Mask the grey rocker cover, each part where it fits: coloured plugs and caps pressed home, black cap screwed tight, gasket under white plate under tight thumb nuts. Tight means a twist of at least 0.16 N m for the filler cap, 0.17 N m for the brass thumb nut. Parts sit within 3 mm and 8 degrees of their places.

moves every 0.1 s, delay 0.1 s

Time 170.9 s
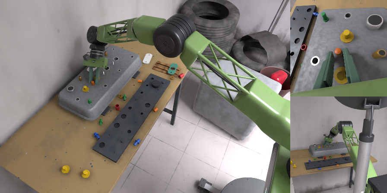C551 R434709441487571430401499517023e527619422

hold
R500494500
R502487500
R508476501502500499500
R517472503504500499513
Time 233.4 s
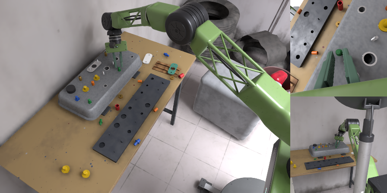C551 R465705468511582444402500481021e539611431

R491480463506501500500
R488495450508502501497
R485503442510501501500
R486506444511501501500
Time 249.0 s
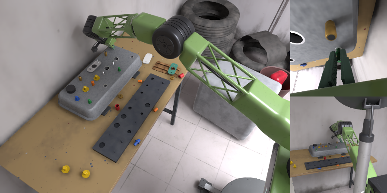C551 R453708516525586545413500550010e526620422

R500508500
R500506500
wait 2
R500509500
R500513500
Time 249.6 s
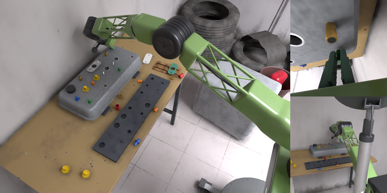C551 R453709516525586545413499550010e526621422

R500515500
R500517500
R500517500498500500500
R500516500
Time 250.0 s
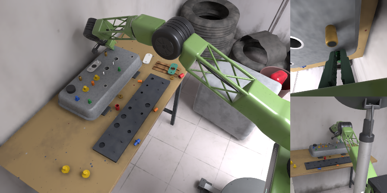C551 R453711516525585546413499550010e526622422

hold
hold
R500512500
R500507500
R500504500
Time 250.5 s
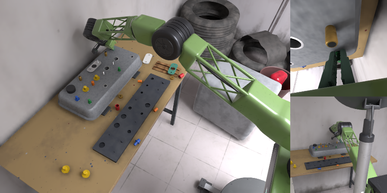C551 R453711516526585546413499550010e526622422

R500502500
hold
R500502499499500500510
hold
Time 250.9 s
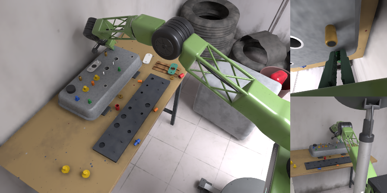C551 R453711516525586545413500550011e526622422

R500501500
hold
hold
hold
R500495500
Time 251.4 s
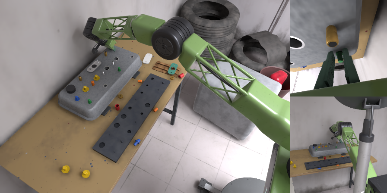C551 R453711515526586544413500550020e526622422

R501488499
R505477492500503502500
R510472483499506503503
R520481468498512506500
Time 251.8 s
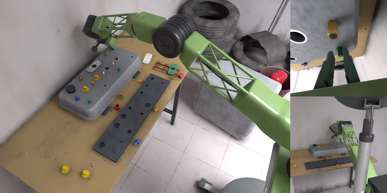C551 R455704513525587543415499552021e528613420

R529497455498517508506
R534506448497521509500
R534510446497524509503
R533512446496528509500
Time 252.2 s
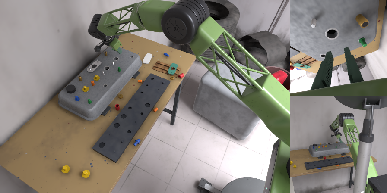C551 R467703494525591534431491572030e536591412

R533512445496530509500
R533512446495531508500
R533512445495532507500
R533511445495533506500
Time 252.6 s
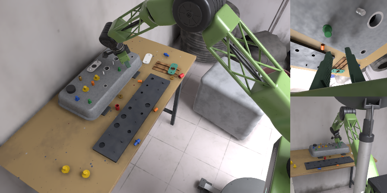C551 R481708471524595519470489595031e543578406

R533510445495533505500
R533511446495532504500
R533511446495531502500
R533511446495529501500
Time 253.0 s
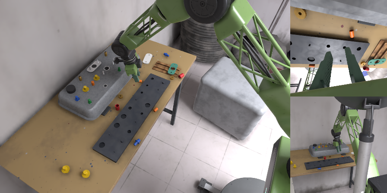C551 R495712448522597502517494598031e549567400

R532511447495527500500
R529511451496523499500
R526512457496519499500
R521515467497514499500
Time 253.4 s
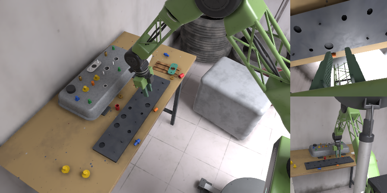C551 R508717427521597489551499586031e552562396

R515517478498510499500
R508515487498506499500
R505511494
R502505498
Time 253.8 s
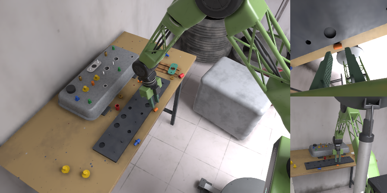C551 R514723418520597484562500579031e551563396

R500502499
hold
hold
R501507499500501500500
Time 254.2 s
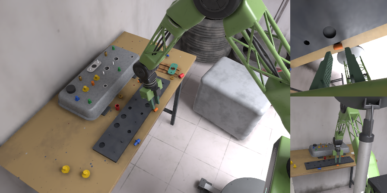C551 R514724418520597484562500579031e550563396

R502514497
R503517496
R503515497
R503512498
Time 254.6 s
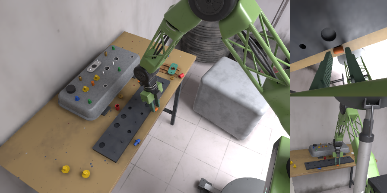C551 R515730417520597484563500578031e548567398

R502509499
hold
R500501500500500499500
R500500500500500499470
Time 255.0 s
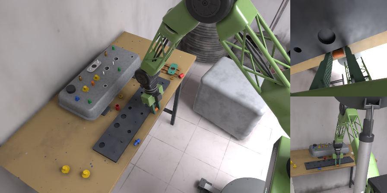C551 R516732416520597484563500578031e547568398

hold
hold
hold
hold
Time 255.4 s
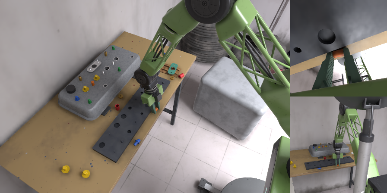C551 R516733416521596484563500578024e546568398

hold
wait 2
R500495500
R499489502
R491484511
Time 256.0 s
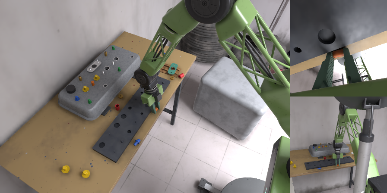C551 R516731416521596484563500578024e548567398

R483483521
R476487528500501500500
R474492531
R477500528
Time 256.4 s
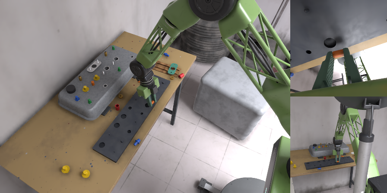C551 R508725426520596483563500578024e548569401

R483505521
R490508511
R496509504
hold
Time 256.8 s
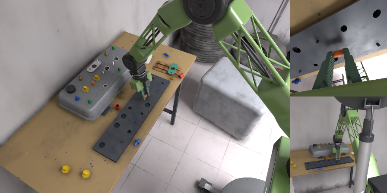C551 R502727433521596483563500577024e545574404

R500501500
hold
hold
hold
R500502500500501500500
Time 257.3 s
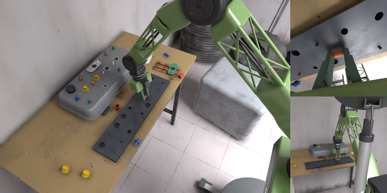C551 R502728433520597484563500577024e545574404

R500504500
R500505500
R500504500
hold
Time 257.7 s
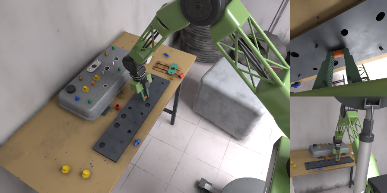C551 R502729433520597483564500577024e545575405

R500502500500500501500
R500500500
R500500500500500500500
hold
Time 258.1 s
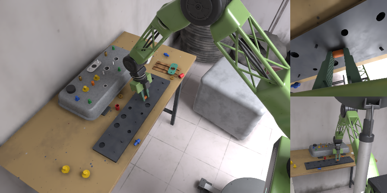C551 R502729433520597483564500577024e545575405

hold
hold
hold
R500500500500500500510
R500500500500500500508
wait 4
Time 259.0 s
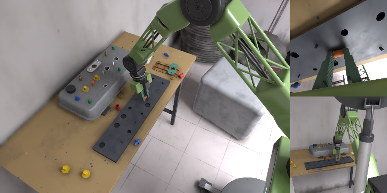C551 R502729433520597483564500577031e545575405

hold
hold
hold
hold
R500495500
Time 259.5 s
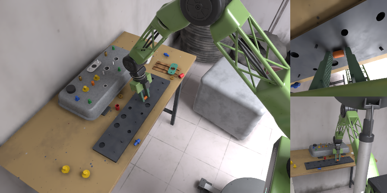C551 R502729433520597483564500577032e545575405

R500489500501499500500
R500483500502494499500
R499481500504487498497
R499485500506478495500
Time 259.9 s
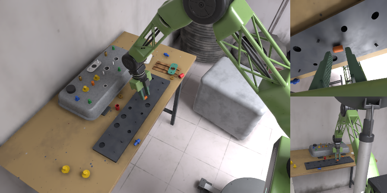C551 R501723433522597488556497582031e546570401

R498489499508471493495
R496494498508469491500
R497496498508468489497
R497498498507468486500
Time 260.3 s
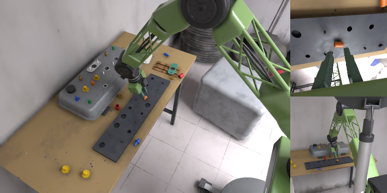C551 R500720433534593512515482597023e541569391

R496499498506469485500
R496499498505470483500
R497499498505471482500
R496500497504473480500
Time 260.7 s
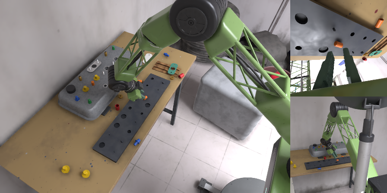C551 R499719432545582536466478591023e533574381

R496500498504474479500
R495501498503477480500
R497502497502481481500
R498503500502485484500
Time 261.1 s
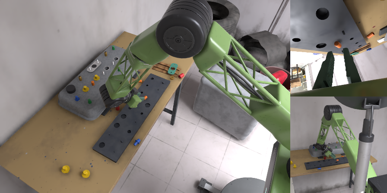C551 R497719431551566556433490573023e524580374

R500504502502488487500
R502503503501493491500
R502503503500496495500
hold
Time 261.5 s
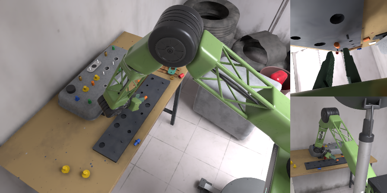C551 R498721432552558563423499564023e521585373

hold
hold
R505504504
R510509508500500499500
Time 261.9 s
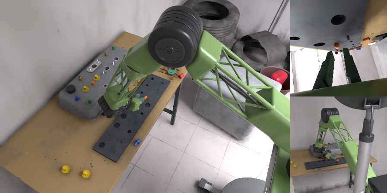C551 R498721433552558563423500564023e521585373

R511511510
R510510510
R508507508
R505505506500499500500
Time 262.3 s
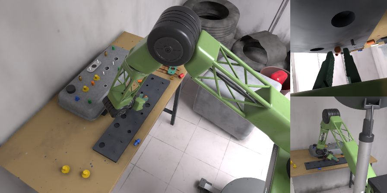C551 R503726437553557563423500564023e520587378

R502503502
hold
R500500500
R500499500500500500477
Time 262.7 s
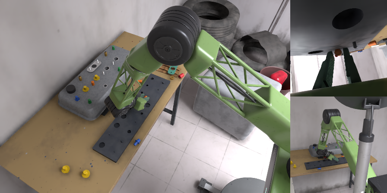C551 R503726437552557564422500563023e520588378

hold
R500500500
hold
hold
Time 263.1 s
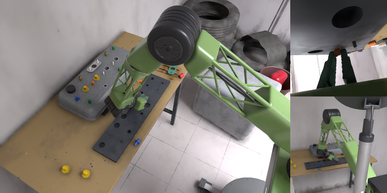C551 R503726437552557564422500563014e521588378

hold
hold
hold
R499494500
R498487501499501501500
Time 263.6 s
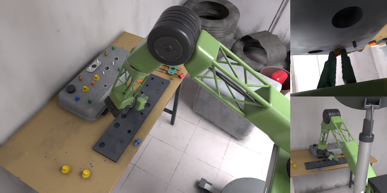C551 R503725437552557564422501563013e521587378

R493478503494505501500
R486474506487511502500
R478478510479515504500
R470482513474516508500
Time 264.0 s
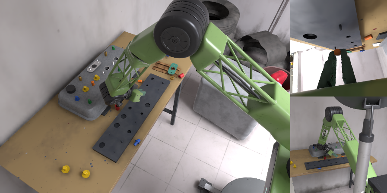C551 R497716440557568545432510572013e527582383

R465487513472516513500
R464489512472515517500
R463491512474513521500
R462490513476511525500
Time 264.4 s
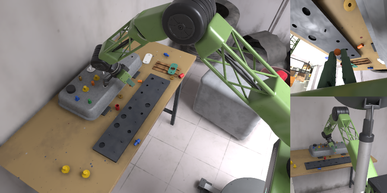C551 R482711445544590502443526578013e533583398

R460489513479510529500
R459488515482510531500
R458486517486509532500
R458485519489509533500
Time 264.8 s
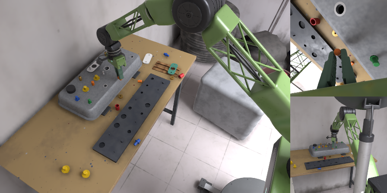C551 R465705451502596474443523579013e542582410

R457484520493508532500
R458486522496508530500
R464494520499507524500
R473504517500506518500
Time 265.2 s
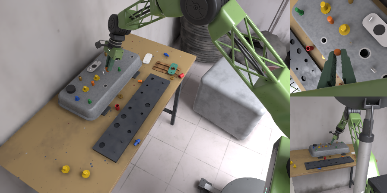C551 R448699459461587469446505584013e548582417

R483511510500504511500
R494511505500502505500
R499507501
hold
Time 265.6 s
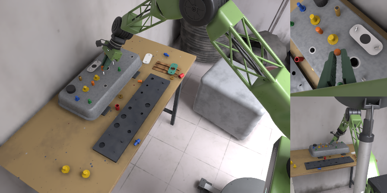C551 R444703462451582471448500586013e547585419

R500502499
hold
hold
hold
hold
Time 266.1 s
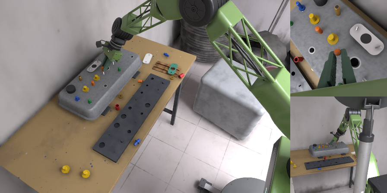C551 R444703462451582471449500586013e547585419

R500502500
R500503500501500499500
R500504500
R500504500
R500506500
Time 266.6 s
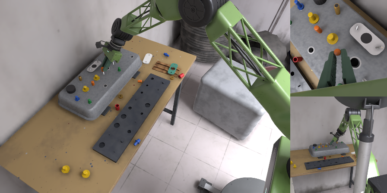C551 R444704462452583472449500586013e546586419

R500506500
R500505500
R500504500
R500505500
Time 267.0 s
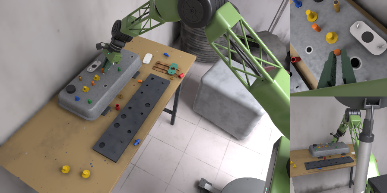C551 R444707462452583472449500586013e546587420

R500505500
R500505500
R500504500
R500505500
